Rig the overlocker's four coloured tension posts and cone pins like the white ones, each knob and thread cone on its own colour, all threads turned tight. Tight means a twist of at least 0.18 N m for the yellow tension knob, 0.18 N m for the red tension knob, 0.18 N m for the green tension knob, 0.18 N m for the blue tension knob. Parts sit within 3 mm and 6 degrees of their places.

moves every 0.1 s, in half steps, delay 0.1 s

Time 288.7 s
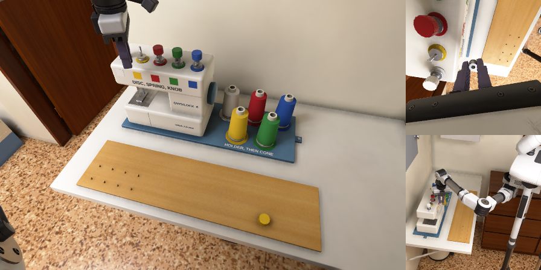C550 R450580378500600499520499402014e383536319

R516464575502464500500
R512480555500470502500
R506496534500476502500
R502508516
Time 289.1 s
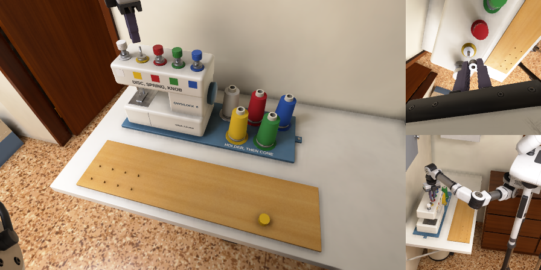C550 R453573394500600499545499411014e395532328

R499510506502496500500
R500508500
hold
hold
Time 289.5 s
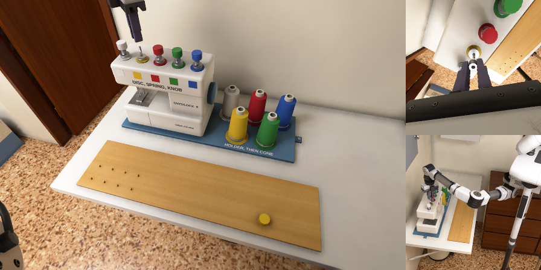C550 R453574395500600500549500413014e395533328

hold
R500512498
R498522498e494504497
R498526498
R498522500
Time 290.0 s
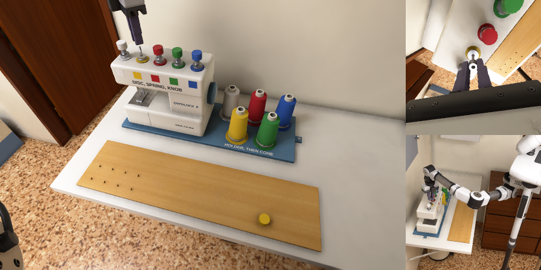C550 R453577395500600500548500413014e394534327

R500528500
R500534500
R500530500
R500520500
